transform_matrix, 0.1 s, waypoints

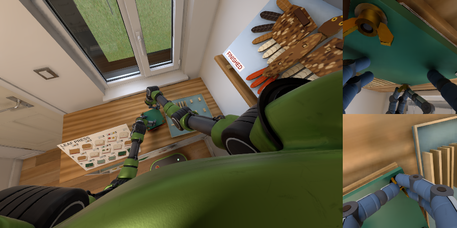R 597 -59 872, -7 -28 -96, -18 -94 28, 1, tips 0 -9 140, 12 3 145, -12 15 148. L 505 22 869, 34 -54 -77, 80 60 -7, 76, tips 0 47 145, 12 -48 146, -12 -44 147. Base. Head -20 64. Camera 86 -19 1771, 41 -15 -90, -34 -94 0
right matrix: 0.981 -0.185 -0.065 0.597 -0.195 -0.941 -0.276 -0.059 -0.011 0.283 -0.959 0.872; gripper: 0.001; thumb: 0.000 -0.009 0.140; index: 0.012 0.003 0.145; middle: -0.012 0.015 0.148
left matrix: -0.503 0.796 0.337 0.505 0.591 0.601 -0.538 0.022 -0.631 -0.071 -0.773 0.869; gripper: 0.076; thumb: 0.000 0.047 0.145; index: 0.012 -0.048 0.146; middle: -0.012 -0.044 0.147
base: 0.000 0.000 0.000
head: -0.343 1.126

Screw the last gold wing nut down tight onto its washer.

right matrix: 0.984 -0.167 -0.058 0.598 -0.176 -0.945 -0.277 -0.058 -0.009 0.283 -0.959 0.870; gripper: 0.000; thumb: 0.000 0.009 0.132; index: 0.012 -0.015 0.134; middle: -0.012 -0.013 0.134
left matrix: -0.517 0.795 0.317 0.501 0.597 0.601 -0.532 0.023 -0.613 -0.086 -0.785 0.852; gripper: 0.072; thumb: 0.000 0.045 0.145; index: 0.012 -0.044 0.147; middle: -0.012 -0.043 0.147
head: -0.342 1.125
